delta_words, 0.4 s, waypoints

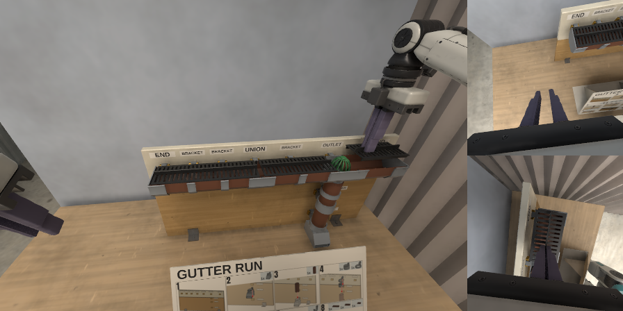R 377 266 457, 0 100 0, 12 0 -99, 3. L -312 265 195, -5 94 34, 99 1 11, 22. Base. Camera 659, 0 54 84, 100 0 0

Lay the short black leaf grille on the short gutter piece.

R down 2 tipaway 0 close 3 L right 0 B500500500
